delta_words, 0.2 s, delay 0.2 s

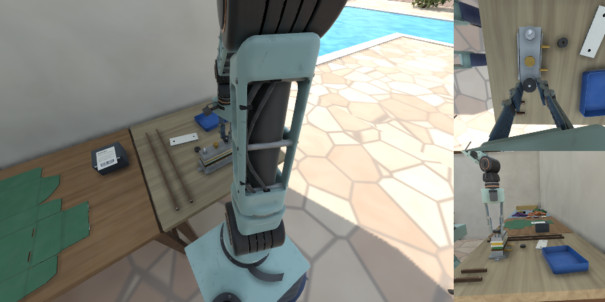R -1 479 477, 0 100 0, -74 0 67, 35. Camera 625, 0 77 64, 100 0 0

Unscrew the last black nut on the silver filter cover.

R up 1 near 1 cw 55 open 7
